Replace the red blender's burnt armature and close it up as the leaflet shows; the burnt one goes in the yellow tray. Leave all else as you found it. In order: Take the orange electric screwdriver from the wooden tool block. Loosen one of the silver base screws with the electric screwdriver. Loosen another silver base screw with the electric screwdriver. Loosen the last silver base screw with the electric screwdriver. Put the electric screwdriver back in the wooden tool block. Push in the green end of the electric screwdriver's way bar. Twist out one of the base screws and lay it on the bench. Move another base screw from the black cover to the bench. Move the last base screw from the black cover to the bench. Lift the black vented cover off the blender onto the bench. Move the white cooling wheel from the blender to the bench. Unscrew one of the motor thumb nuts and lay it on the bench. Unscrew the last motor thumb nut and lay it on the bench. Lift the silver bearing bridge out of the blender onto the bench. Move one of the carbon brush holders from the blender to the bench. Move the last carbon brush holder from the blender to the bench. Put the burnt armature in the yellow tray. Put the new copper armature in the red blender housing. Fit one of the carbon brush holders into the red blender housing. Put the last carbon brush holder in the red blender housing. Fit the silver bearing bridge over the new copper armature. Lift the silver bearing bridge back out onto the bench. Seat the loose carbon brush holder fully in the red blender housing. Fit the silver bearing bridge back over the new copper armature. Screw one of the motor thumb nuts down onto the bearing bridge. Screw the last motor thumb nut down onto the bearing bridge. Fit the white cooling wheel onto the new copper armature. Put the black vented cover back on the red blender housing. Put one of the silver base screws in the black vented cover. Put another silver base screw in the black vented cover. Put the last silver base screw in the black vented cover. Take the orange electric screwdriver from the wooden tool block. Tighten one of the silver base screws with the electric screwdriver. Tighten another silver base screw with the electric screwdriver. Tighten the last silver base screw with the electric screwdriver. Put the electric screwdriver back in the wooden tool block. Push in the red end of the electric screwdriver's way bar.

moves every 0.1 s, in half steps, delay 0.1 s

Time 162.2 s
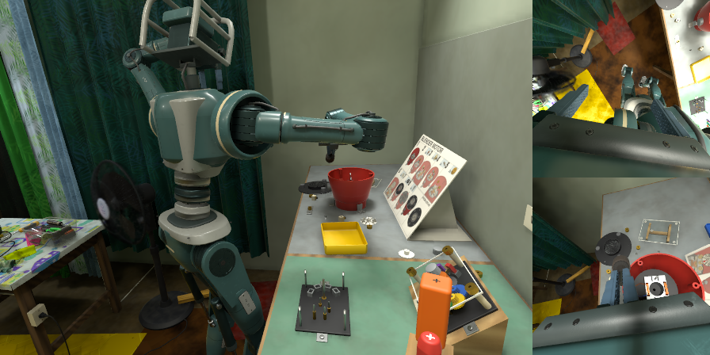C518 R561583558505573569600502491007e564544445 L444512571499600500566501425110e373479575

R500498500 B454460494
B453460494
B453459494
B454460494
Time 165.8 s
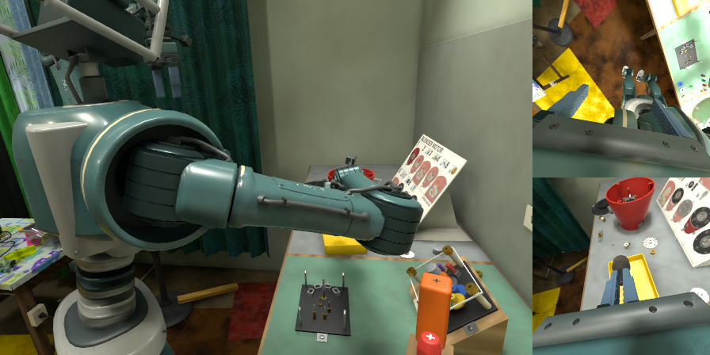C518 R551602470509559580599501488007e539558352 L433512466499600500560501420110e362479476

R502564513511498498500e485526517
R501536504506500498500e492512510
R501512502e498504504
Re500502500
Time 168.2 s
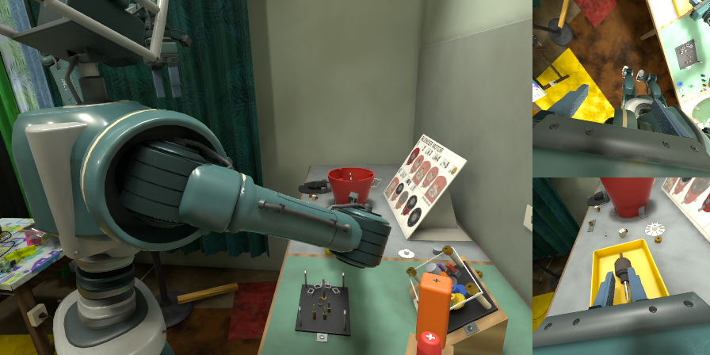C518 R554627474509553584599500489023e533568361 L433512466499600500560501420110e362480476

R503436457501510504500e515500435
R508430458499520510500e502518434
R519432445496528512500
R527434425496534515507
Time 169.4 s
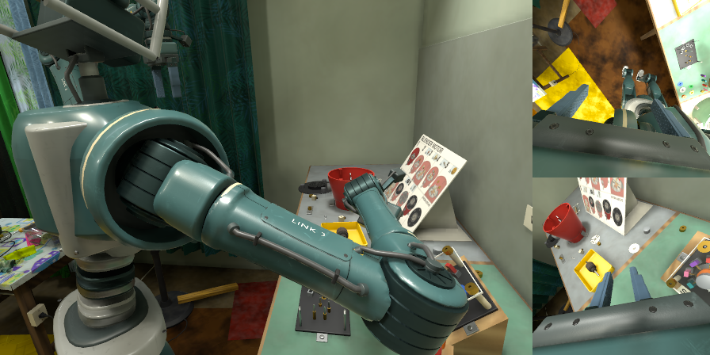C518 R568596422542565563569522431030e534563316 L433512466499600500560501420110e362479476

R530484389496540519500
R532484388495540518500
R532484388495538518500
R530486386495538518500
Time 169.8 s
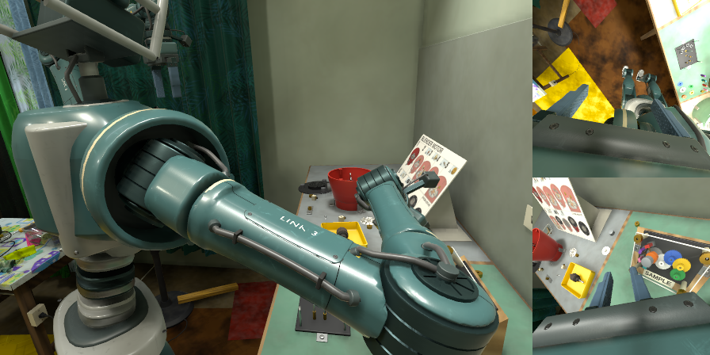C518 R574592399550572548543528414030e530555301 L433512466499600500560501420110e362479476

R530488386495540518500
R529486385495540518500
R529488385495540518500
R528490386495540518500
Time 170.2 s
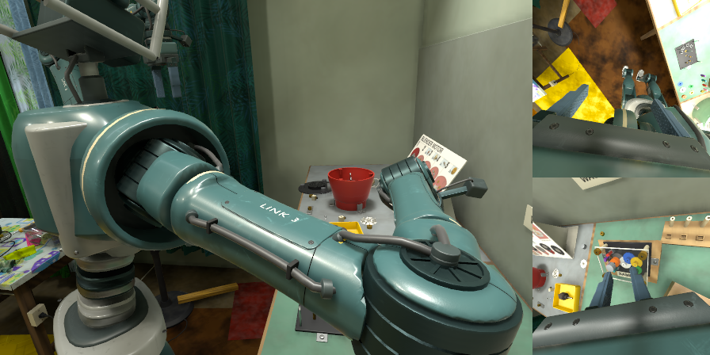C518 R580589375551580531513529405030e524544289 L433512466499600500560501420110e362479476

R529490385495540518500
R528492386497538517500
R528494386497538517500
R528496386495540518500
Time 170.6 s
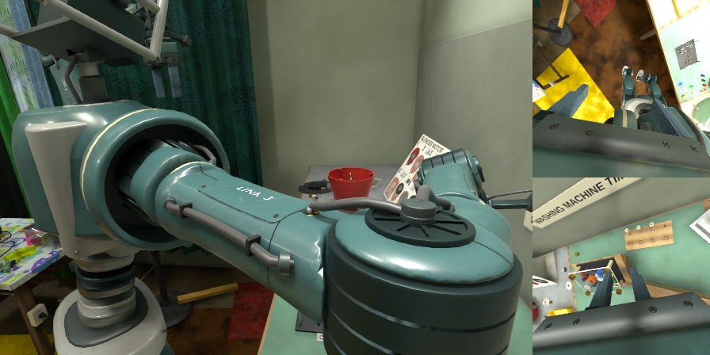C518 R586587350547587515482526405030e517533282 L433512466499600500560501420110e362479476

R526500387495540518500
R527502384495540518500
R525506385495538518500e490494492
R524510388495538518500e498506497
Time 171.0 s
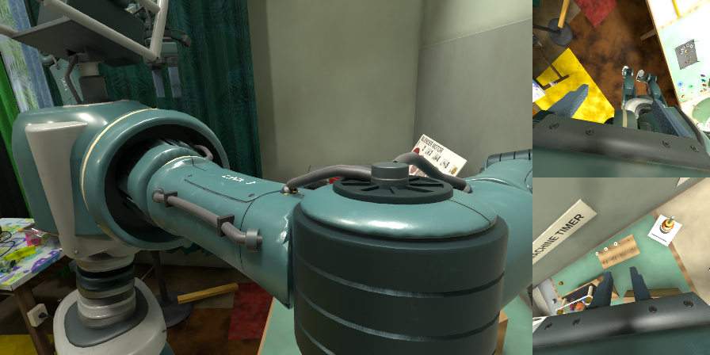C518 R591587326538593500453519414030e513527279 L433512466500600500560501420110e362479476

R525520390495540518500
R524530391495540518500
R520546400497538517500
R516560415496538515500
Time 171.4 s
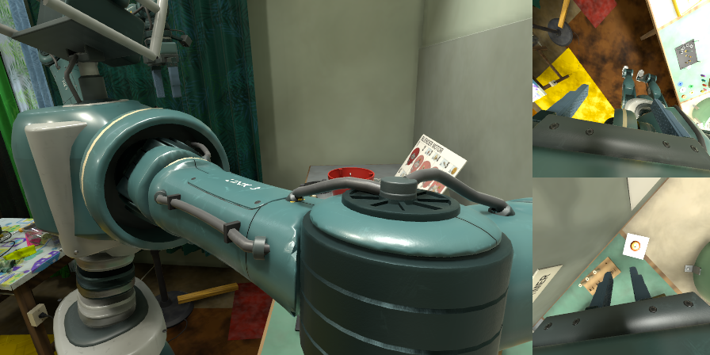C518 R596592303523597489428509431030e514529279 L433512466500600500560501420110e362479476

R511566440494532513500
R506562465495526511500
R501542487497516507500
hold
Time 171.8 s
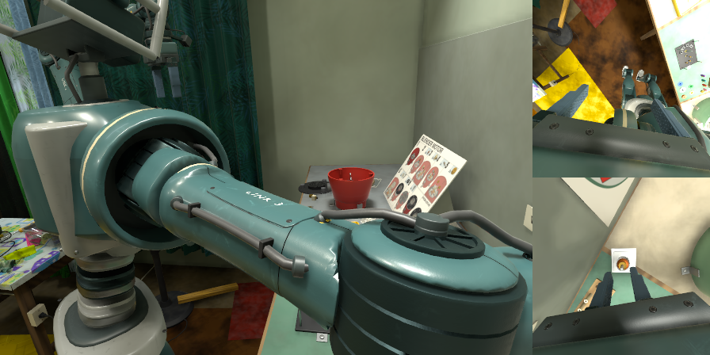C518 R597604292511598483415501448030e519536283 L433512466500600500560501420110e362479476

R500502500
hold
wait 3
R501498502
hold
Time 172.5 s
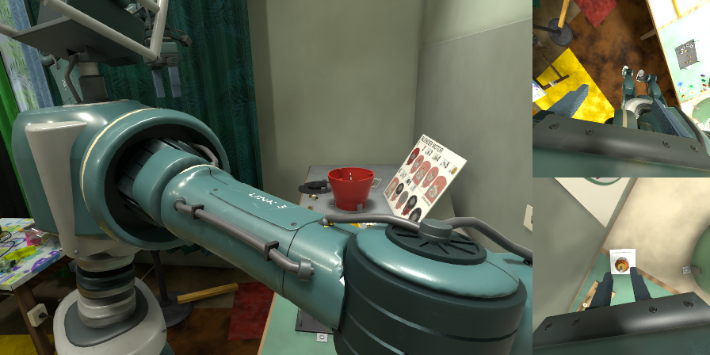C518 R597606292511598482414500449030e520537284 L433512466499600500560501420110e362479476

R501500502
hold
hold
R503514498
R505530497
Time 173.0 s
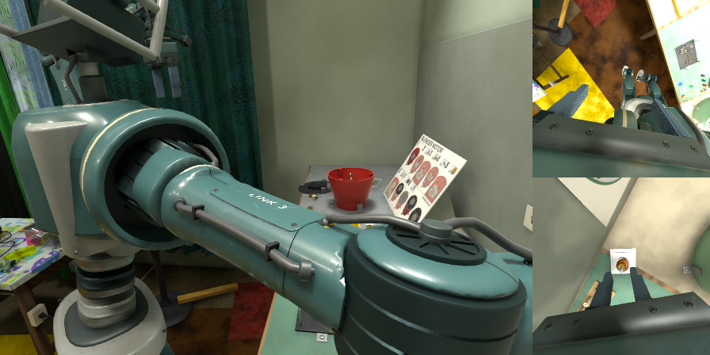C518 R598605292511598482414500449030e520538285 L433512466499600500560501420110e362479476

R502544496
R501546497
R500542500
R500534500
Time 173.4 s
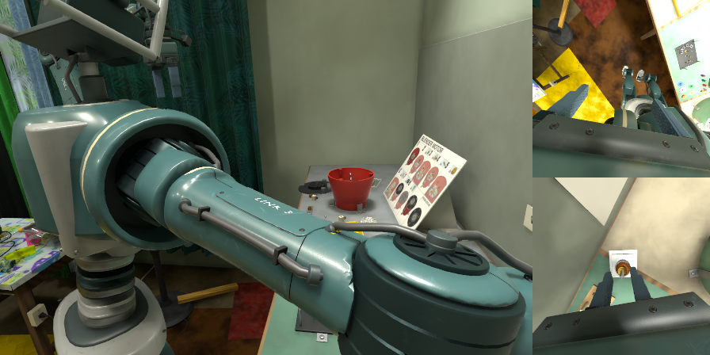C518 R598614291511598482414500449030e522541287 L433512466499600500560501420110e362479476

R500520500
hold
hold
R500500500500500500469
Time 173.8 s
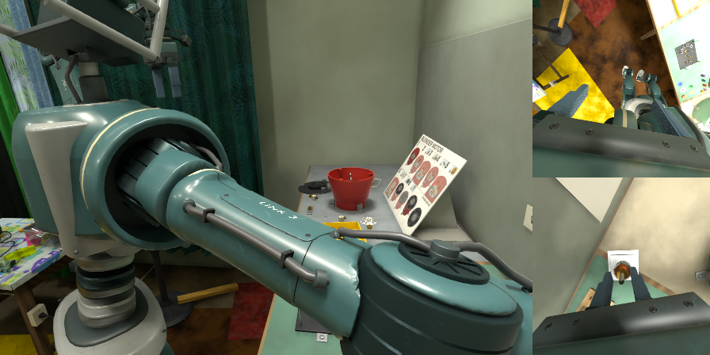C518 R598618291511598482414500449030e522542287 L433512466499600500560501420110e362479476

R500500500
hold
hold
hold
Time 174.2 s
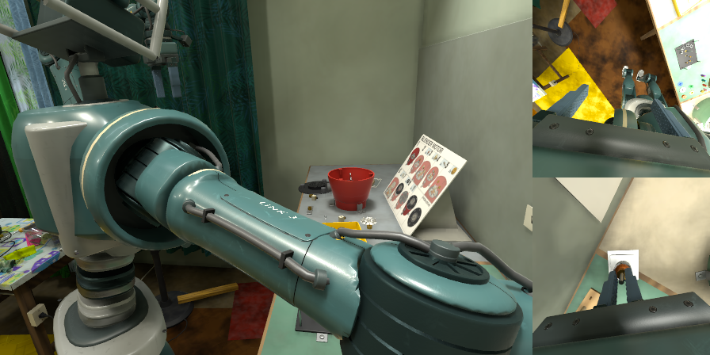C518 R598618292511598482414500449010e522542287 L433512466499600500560501420110e362479476

hold
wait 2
R500482500
R500466500
R501450502500496500500
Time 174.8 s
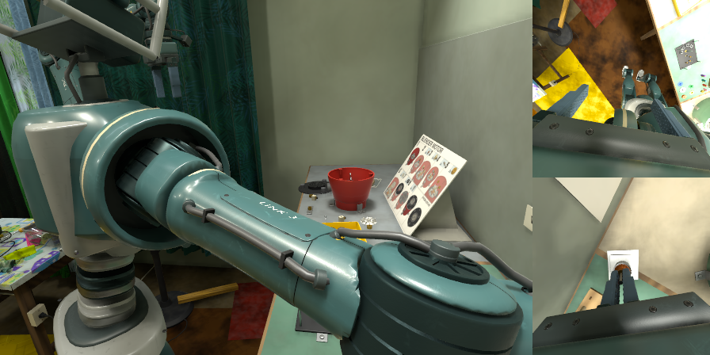C518 R598617292510598482414500449008e522542287 L433512466499600500560501420110e362479476

R499442506500488500500
R494426516500472500500
R487412530500454500500
R480410549500444500500
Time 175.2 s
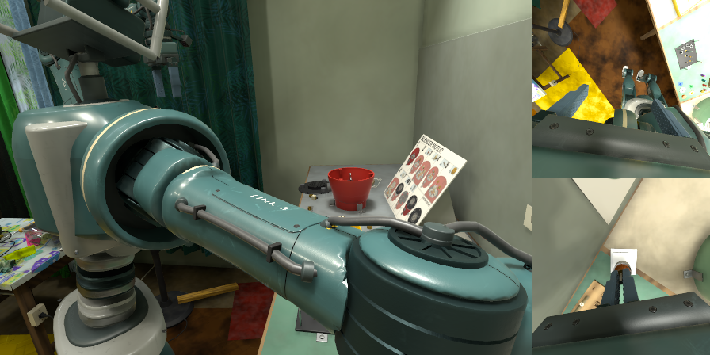C518 R597603294513598484422500437008e518535283 L433512466499600500560501420110e362479476

R473416564502442499500
R469426576502442499500
R465434581500442500500
R462442587500442500500
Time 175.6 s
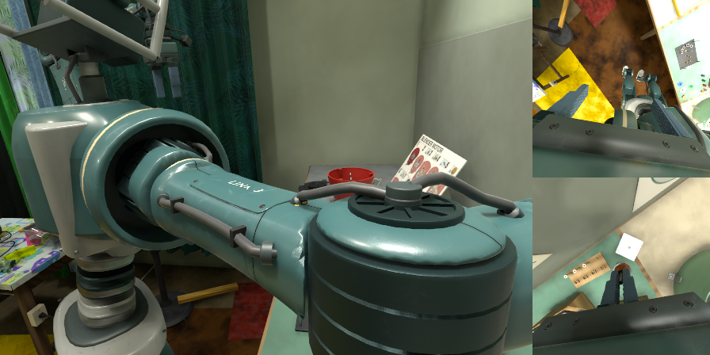C518 R593588305518598490450500413008e514530280 L433512466499600500560501420110e362479476

R460446589500442500500
R460450591500442500500
R459452594501440502500
R459454594501442502500
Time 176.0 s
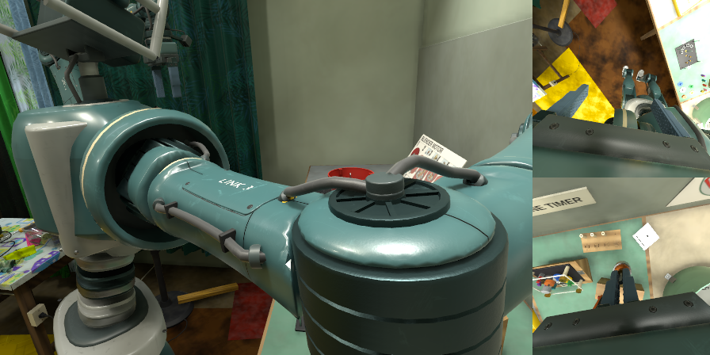C518 R585577324521598498491500400008e514529279 L433512466499600500560501420110e362479476

R456458594500442500500
R456462594502442499500
R456464596502440499500
R455468599500442500500
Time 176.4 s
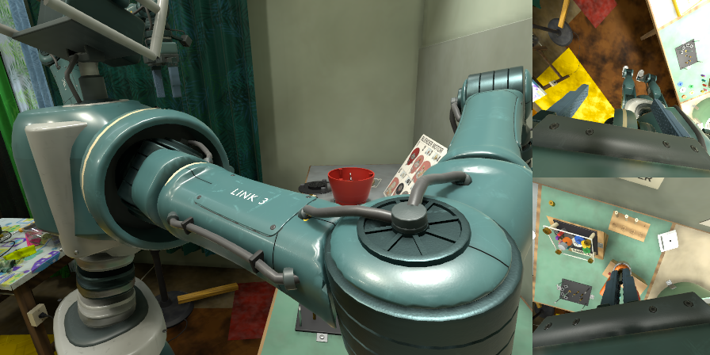C518 R576568344520598507533500406008e519534284 L433512466499600500560501420110e362479476

R455472599500442500500
R454482600500442500500
R454494597500442500500e542524563
R455520592501442502500
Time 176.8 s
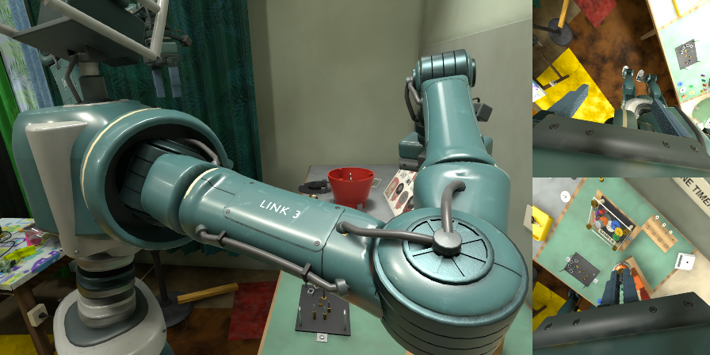C518 R566562365515598514569500428008e529542296 L433512466499600500560501420110e362479476

R461542579501444502500
R472556552500454500500
R485552524500466500500
R494530506501482502500
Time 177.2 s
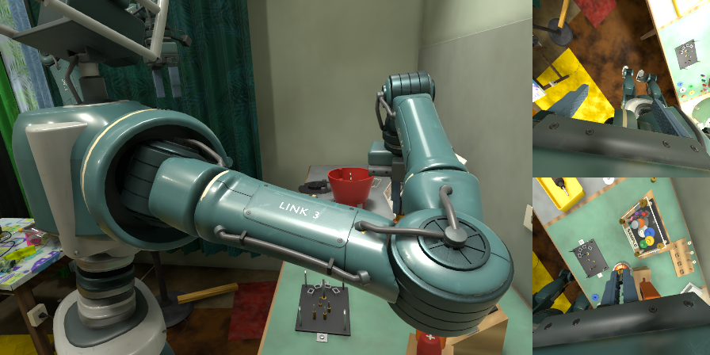C518 R559570381508598519592500460008e534547305 L433512466499600500560501420110e362479476

R500510500
hold
hold
hold
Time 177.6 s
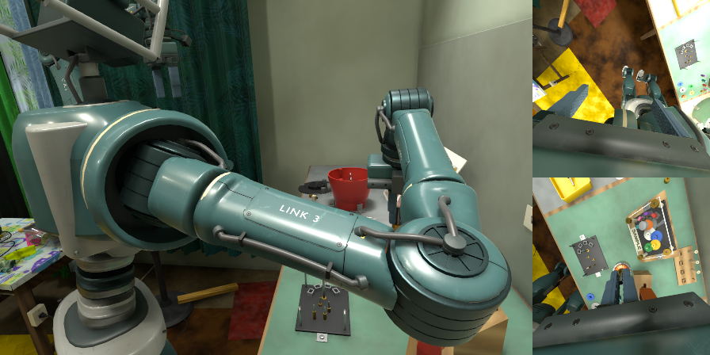C518 R558574382506598520595501467008e534548305 L433512466499600500560501420110e362479476

B502502500
B505505501
B509508501
B513511502
B517514502
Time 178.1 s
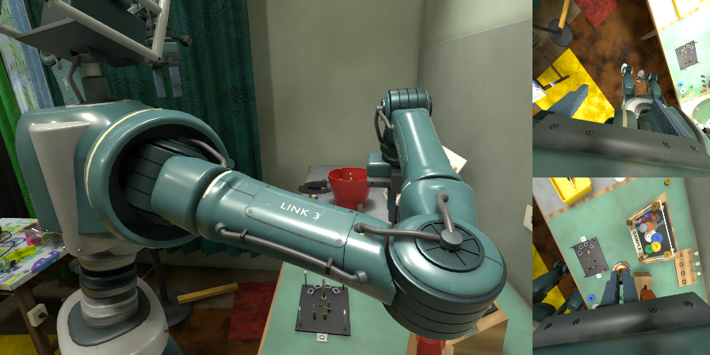C518 R558574384506598520595501467008e534548307 L433512468500600500560501420110e363479478

B520518503
B523521503
B526524504
B529526504
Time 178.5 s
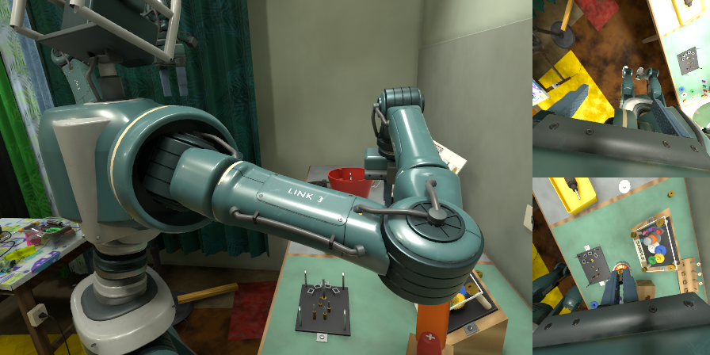C518 R561574396506598520595501468008e537548319 L435512479499600500561501421110e364479488

B532529505
B535531505
B537533506
B539535506
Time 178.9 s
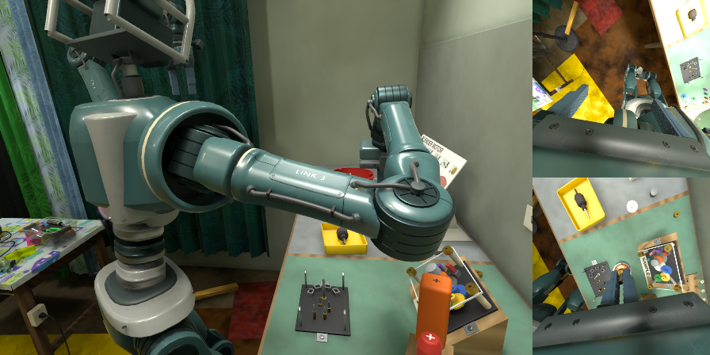C518 R564574415506598520595501469008e541548338 L437512497499600500562501422110e366479505

B540537506
R499498498502498499500 B543538506
B544539506
R500498500500500500500 B545540506
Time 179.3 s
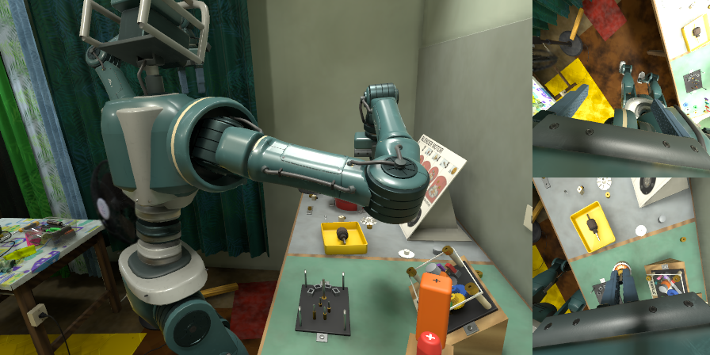C518 R567574440506598520596500472008e546548362 L439512519499600500563501423110e368479526

B545541506
B545541507
B545541507
B545540507
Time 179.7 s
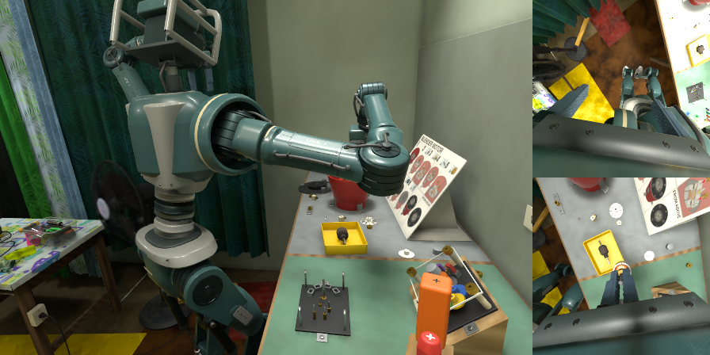C518 R571574468505598520596500473008e551548389 L441512545499600500565501424110e370479550

B545540506
B544540506
B542539506
B541537506
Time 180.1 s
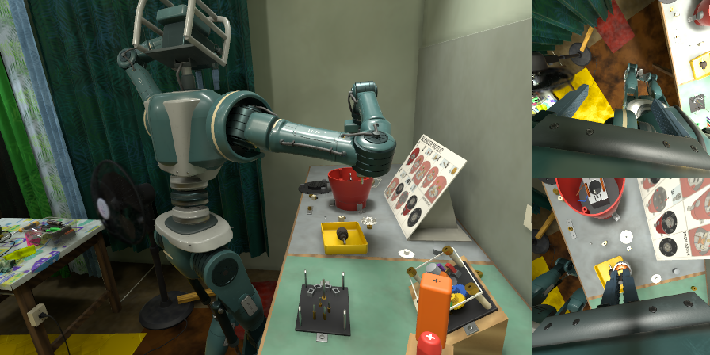C518 R574574499505598520597500475008e556548423 L443512573499600500566501425110e371479580

B539535506
B537533506
B535531505
B533529505
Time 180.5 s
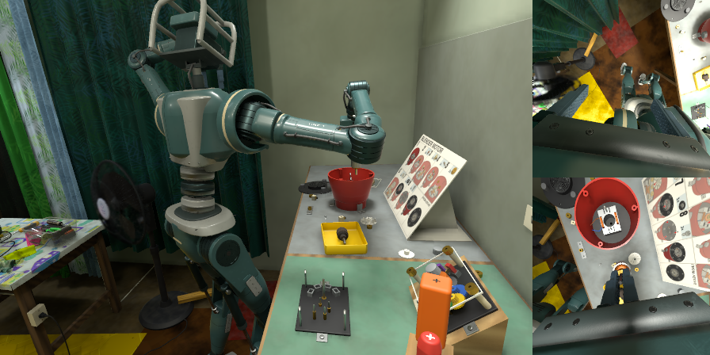C518 R576574523504598520597500477008e560548446 L443512595499600500568501426110e372479600

B529526504
B526524504
B523521503
B520518503
